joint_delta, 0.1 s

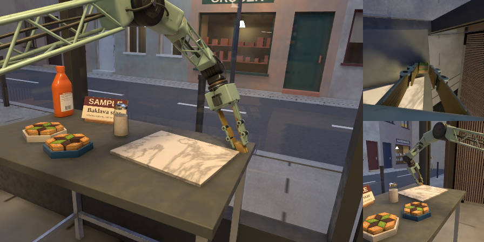R joints 14 65 54 -33 66 17, 994 -407 44, -14 -48 -86, -23 -83 50, 41. Torso joints 223. Base. Camera -41 -590 420, 88 39 -28, 42 -91 5

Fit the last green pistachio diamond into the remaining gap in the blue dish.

R502502503498494502500 B500500500
